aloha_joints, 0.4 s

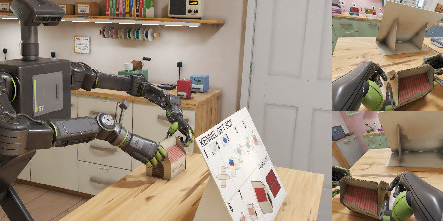R joints 76 38 -90 111 -145 45 -66, 517 17 71, 6 71 -71, 100 -8 0, 14, tips 18 26 107, 17 67 109, 6 44 74, -10 40 66, -22 39 60. L joints 67 62 -75 101 -85 32 -142, 526 163 72, -8 -70 -71, -99 11 0, 14, tips 17 -27 106, 17 -67 108, 6 -44 74, -10 -40 66, -21 -39 60. Torso joints 386. Base. Camera 1065 -1198 529, -38 90 -22, 92 40 3
[1.165, 1.075, -1.312, 1.769, -1.482, 0.562, -2.476, 0.14, 0.017, -0.027, 0.106, 0.017, -0.067, 0.108, 0.006, -0.044, 0.074, -0.010, -0.040, 0.066, -0.021, -0.039, 0.060, 1.332, 0.659, -1.564, 1.934, -2.539, 0.779, -1.158, 0.15, 0.018, 0.026, 0.107, 0.017, 0.067, 0.109, 0.006, 0.044, 0.074, -0.010, 0.040, 0.066, -0.022, 0.039, 0.060, 0.386, 0.000, 0.000, 0.000]

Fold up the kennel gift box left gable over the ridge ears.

[1.171, 1.168, -1.262, 1.781, -1.378, 0.636, -2.580, 0.50, 0.015, -0.004, 0.124, 0.015, -0.090, 0.124, 0.006, -0.044, 0.074, -0.010, -0.040, 0.066, -0.021, -0.039, 0.060, 1.389, 0.783, -1.568, 2.039, -2.453, 0.795, -1.215, 0.51, 0.016, 0.004, 0.124, 0.015, 0.090, 0.125, 0.006, 0.044, 0.074, -0.010, 0.041, 0.066, -0.021, 0.039, 0.060, 0.386, 0.000, 0.000, 0.000]
